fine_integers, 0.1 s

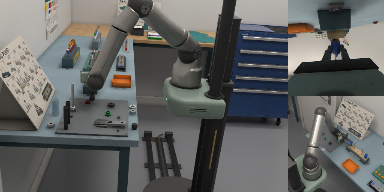R 503 -2 88, 18 -97 -17, 98 18 0, 28. Base. Camera 348 1527 598, -7 -93 -37, -100 4 7
50344,-161,8805,11870,14263,-10021,2792,0,0,0

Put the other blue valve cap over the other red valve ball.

50516,-105,8798,11870,14265,-10036,1987,-1,6,0
